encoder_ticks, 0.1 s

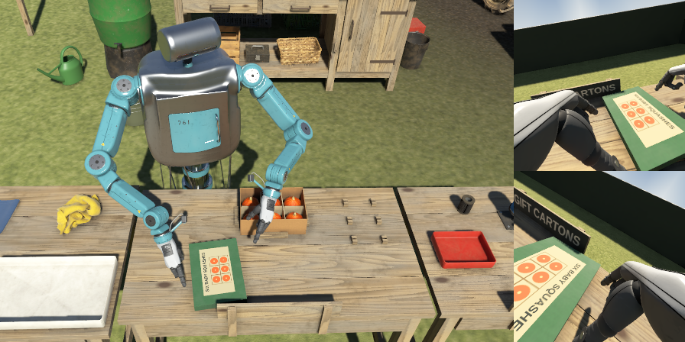R joints 63 29 -81 71 39 -41 68, 606 -141 55, 2 28 -96, 100 -8 0, 68, tips 15 -10 124, 15 103 125, 6 44 74. L joints 38 37 -44 98 45 -51 50, 538 132 131, -1 -52 -85, -100 2 0, 68, tips 15 10 124, 15 -103 125, 6 -43 74. Torso joints 369. Base. Camera 1596 -158 1468, -70 20 -69, 25 97 2
2759,2381,1126,2860,2490,1580,2822,68,15,-10,124,15,103,125,6,44,74,2481,2472,1552,3161,2565,1467,2615,68,15,10,124,15,-103,125,6,-43,74,369,0,0,2048

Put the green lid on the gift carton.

2760,2383,1126,2863,2491,1579,2822,68,15,-9,124,15,103,125,6,44,74,2553,2381,1512,2985,2575,1495,2523,68,15,10,124,15,-103,124,6,-43,74,368,0,0,2048
